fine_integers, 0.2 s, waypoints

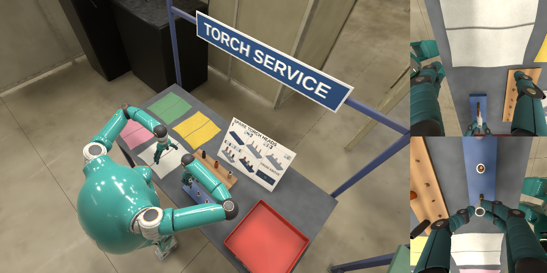R 336 -128 967, 1 0 -100, -100 1 -1, 11, tips 0 -14 145, 12 12 146, -12 16 147. L 341 94 988, -2 -1 -100, 100 -10 -1, 126, tips 0 75 145, 12 -74 147, -12 -74 147. Base. Camera 7 -566 2166, 41 41 -82, 70 -71 0
33554,-12847,96681,-22045,22260,-109,1091,0,-1434,14532,1151,1156,14563,-1151,1578,14674,34081,9437,98782,-23235,-21073,257,12610,0,7512,14546,1151,-7403,14656,-1152,-7403,14656,0,0,0

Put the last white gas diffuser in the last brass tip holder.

32739,-12936,96378,-22062,22274,-75,0,0,-834,14315,1151,914,14452,-1152,894,14438,34103,9459,98766,-23319,-20997,233,12610,0,7514,14544,1152,-7406,14654,-1151,-7406,14654,-8,3,0
